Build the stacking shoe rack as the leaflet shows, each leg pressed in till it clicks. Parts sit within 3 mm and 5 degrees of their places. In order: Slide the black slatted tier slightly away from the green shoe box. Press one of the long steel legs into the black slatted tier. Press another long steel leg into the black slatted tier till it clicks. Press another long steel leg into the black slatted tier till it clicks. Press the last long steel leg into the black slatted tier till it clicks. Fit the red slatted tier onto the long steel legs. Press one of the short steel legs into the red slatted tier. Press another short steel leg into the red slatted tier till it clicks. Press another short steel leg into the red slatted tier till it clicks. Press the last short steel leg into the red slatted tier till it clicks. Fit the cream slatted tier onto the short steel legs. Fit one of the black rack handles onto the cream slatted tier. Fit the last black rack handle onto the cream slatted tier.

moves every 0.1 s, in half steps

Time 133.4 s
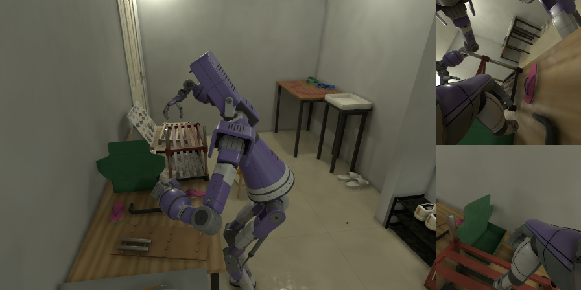C526 R429650654504595470402499482071t515504625i521589625m504590625r488590621e513643678 L435714542465578551443525422030t515476624i521431626m504431625r487430621e487680449

hold
hold
hold
hold
hold
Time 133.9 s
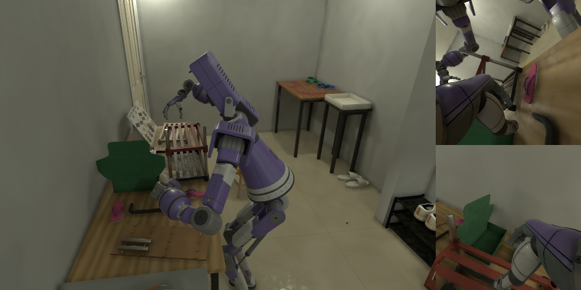C526 R429650654504595470402499482071t515504625i521589625m504590625r488590621e513643678 L435715542465578551443525422030t515476624i521431626m504431625r487430621e487680449

L481510486498500489500
L458524472495498479500
L439536461495498469500
L429542451494498464500
L425542446493496463500
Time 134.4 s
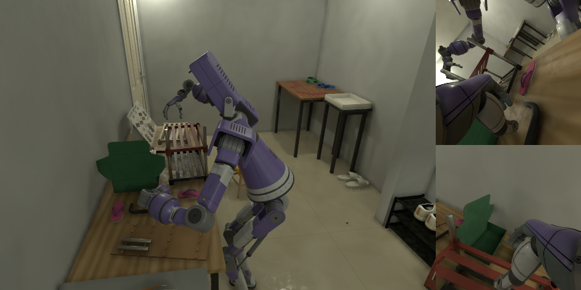C526 R429650654504595470402499482071t515504625i521589625m504590625r488590621e513643678 L424721534481585548450534420030t515476624i521431626m504431625r487430621e479682455

L426538439490494463500
L434524425482490467500
L444508410476484475500
L461490400469478485500
L475478398467476491500
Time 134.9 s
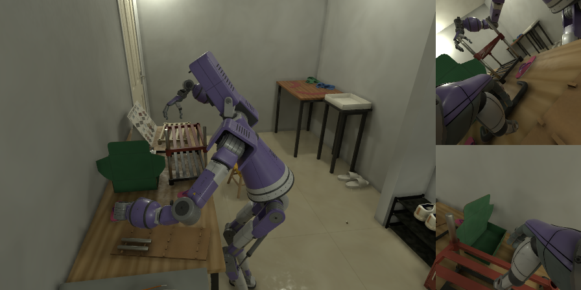C526 R429650654504595470402499482071t515504625i521589625m504590625r488590621e513643678 L409726513500595533469531410030t515476624i521431626m504431625r487430621e467677459

L482472403466476495500e509450450
L481472400465476497500
L481478400467478498500
L484492412471480496500
L489520443480486498500
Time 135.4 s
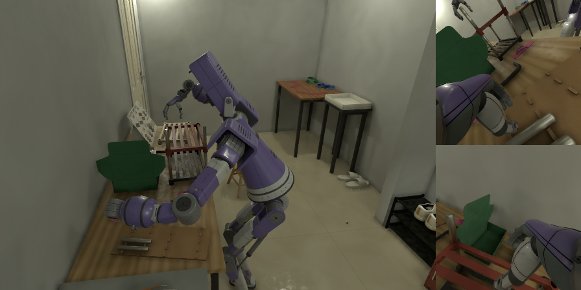C526 R429650654504595470402499482071t515504625i521589625m504590625r488590621e513643678 L404721486500600504489504401030t515476624i521431626m504431625r487430621e469666449

L495544476
L500536497
hold
L502502501
hold
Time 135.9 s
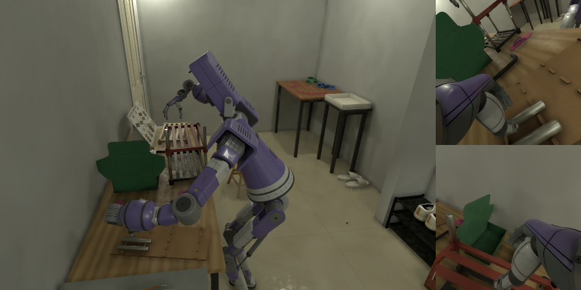C526 R429650654504595470402499482071t515504625i521589625m504590625r488590621e513643678 L404727483500600500492500400030t515476624i521431626m504431625r487430621e469667450

hold
hold
L498514499
L498526499
L500536500
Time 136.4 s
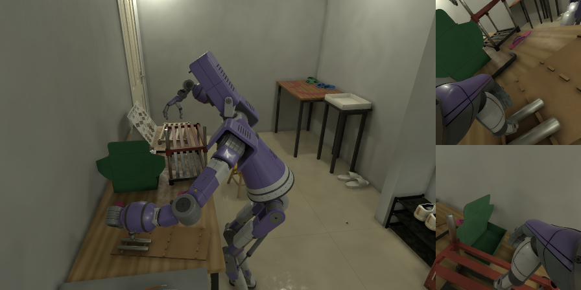C526 R429650654504595470402499482071t515504625i521589625m504590625r488590621e513643678 L404730483500600500492500400030t515476624i521431626m504431625r487430621e469668451

L500538500
L502532501
L500522503
L500512500
hold
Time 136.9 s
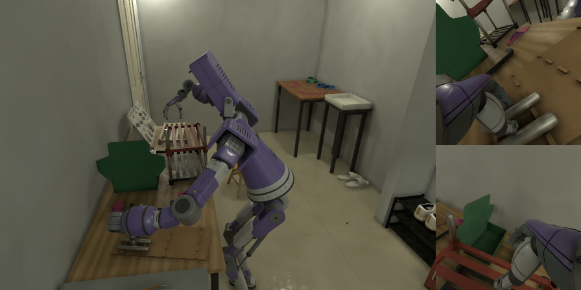C526 R429650654504595470402499482071t515504625i521589625m504590625r488590621e513643678 L404737483500600500491500400030t515476624i521431626m504431625r487430621e468671453

hold
Lt500498500i500504500m500502501r500502500
Lt500496500i500506500m500504501r500505500
Lt500496500i500506500m500505500
Lt500496500i500506500m500506500r500505500
Lt500496500i500506500m500506500r500505500
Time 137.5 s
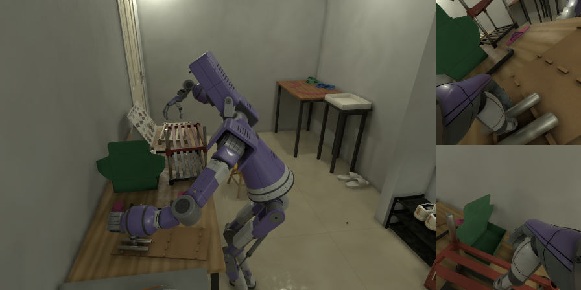C526 R429650654504595470402499482071t515504625i521589625m504590625r488590621e513643678 L404737483500600500491500400018t515471624i521438626m504437626r487436621e468671453

Lt500496500i500506500m500505500r500505500
Lt500501500i500501499r500505500
Lt501490497i500507497m500503498r500507500
Lt502479493i499511495m500505497r500502499
Lt503471489i499515495m501506497r501504499
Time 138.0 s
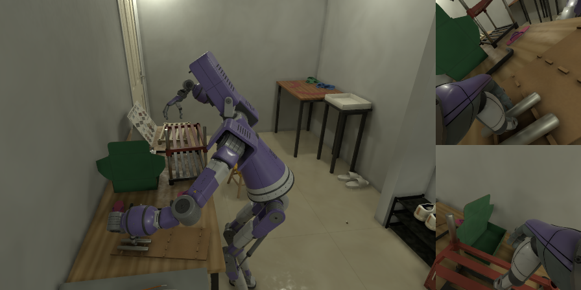C526 R429650654504595470402499482071t515504625i521589625m504590625r488590621e513643678 L404737483500600500491500400015t516470624i521441625m504440625r487441622e468671453

Li499515495
Lt502473490
Lm500506497r500504498
Lr500505498
Lr500504498
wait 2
